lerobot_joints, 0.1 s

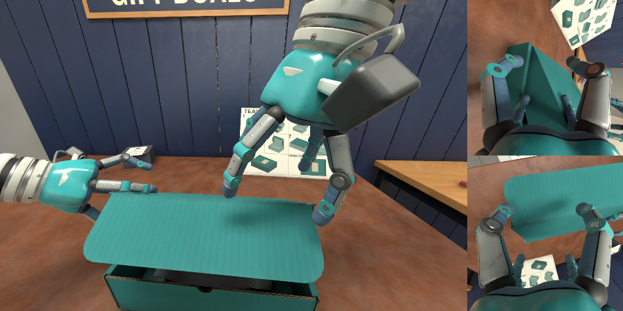R joints 105 44 -92 127 86 -60 73, 340 -51 236, 17 20 -97, 81 53 25, 115, tips 0 -65 123, 65 0 123, 0 64 123, -64 0 123. L joints 27 69 -51 125 46 -23 -132, 431 187 147, 54 -67 -51, 66 -4 75, 86, tips 0 49 123, 50 0 123, 0 -50 123, -49 0 123. Torso joints 498. Base. Head 0 22. Camera 169 0 330, 93 0 -37, 0 -100 0
{"right_j1.pos": 104.9, "right_j2.pos": 44.3, "right_j3.pos": -92.0, "right_j4.pos": 127.5, "right_j5.pos": 86.3, "right_j6.pos": -60.0, "right_j7.pos": 72.5, "right_grip.pos": 92, "right_thumb_x.pos": 0.0, "right_thumb_y.pos": -64.5, "right_thumb_z.pos": 123.2, "right_index_x.pos": 64.9, "right_index_y.pos": 0.0, "right_index_z.pos": 123.5, "right_middle_x.pos": 0.0, "right_middle_y.pos": 64.3, "right_middle_z.pos": 123.3, "right_ring_x.pos": -64.0, "right_ring_y.pos": 0.0, "right_ring_z.pos": 123.4, "left_j1.pos": 27.3, "left_j2.pos": 68.9, "left_j3.pos": -51.1, "left_j4.pos": 124.9, "left_j5.pos": 45.7, "left_j6.pos": -22.6, "left_j7.pos": -132.3, "left_grip.pos": 68, "left_thumb_x.pos": 0.0, "left_thumb_y.pos": 49.4, "left_thumb_z.pos": 123.4, "left_index_x.pos": 50.3, "left_index_y.pos": 0.0, "left_index_z.pos": 123.2, "left_middle_x.pos": 0.0, "left_middle_y.pos": -49.7, "left_middle_z.pos": 123.2, "left_ring_x.pos": -49.3, "left_ring_y.pos": 0.0, "left_ring_z.pos": 122.9, "t1.pos": 498.3, "forward.pos": 0.0, "left.pos": 0.0, "turn_left.pos": 0.0, "pan.pos": 0.1, "tilt.pos": 21.9}

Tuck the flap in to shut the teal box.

{"right_j1.pos": 106.3, "right_j2.pos": 38.4, "right_j3.pos": -91.6, "right_j4.pos": 121.9, "right_j5.pos": 91.9, "right_j6.pos": -62.3, "right_j7.pos": 69.5, "right_grip.pos": 92, "right_thumb_x.pos": 0.0, "right_thumb_y.pos": -64.3, "right_thumb_z.pos": 123.2, "right_index_x.pos": 64.9, "right_index_y.pos": 0.0, "right_index_z.pos": 123.2, "right_middle_x.pos": 0.0, "right_middle_y.pos": 64.1, "right_middle_z.pos": 123.2, "right_ring_x.pos": -63.8, "right_ring_y.pos": 0.0, "right_ring_z.pos": 123.3, "left_j1.pos": 27.3, "left_j2.pos": 69.1, "left_j3.pos": -51.2, "left_j4.pos": 124.9, "left_j5.pos": 45.7, "left_j6.pos": -22.4, "left_j7.pos": -132.5, "left_grip.pos": 68, "left_thumb_x.pos": 0.0, "left_thumb_y.pos": 49.4, "left_thumb_z.pos": 123.4, "left_index_x.pos": 50.5, "left_index_y.pos": 0.0, "left_index_z.pos": 123.4, "left_middle_x.pos": 0.0, "left_middle_y.pos": -49.3, "left_middle_z.pos": 123.2, "left_ring_x.pos": -46.5, "left_ring_y.pos": 0.0, "left_ring_z.pos": 122.3, "t1.pos": 498.1, "forward.pos": 0.0, "left.pos": 0.0, "turn_left.pos": 0.0, "pan.pos": 0.1, "tilt.pos": 22.0}
